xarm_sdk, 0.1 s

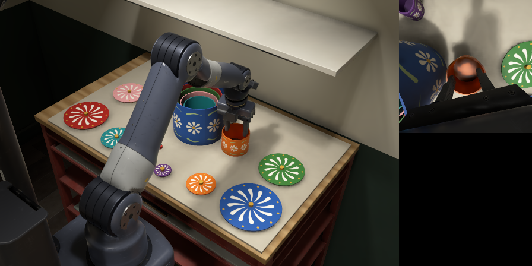R 625 40 86, 14 3 -99, 22 -98 0, 51. Base. Camera -366 -594 1038, 60 48 -64, 62 -78 0
arm.set_servo_cartesian([625.4, 39.8, 86.1, -179.9, -8.1, 12.5])
arm.set_gripper_position(397)
base.move(0.0, 0.0, 0.0)

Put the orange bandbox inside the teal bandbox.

arm.set_servo_cartesian([625.1, 40.1, 73.3, -179.8, -8.3, 12.5])
base.move(0.0, -0.1, 0.0)
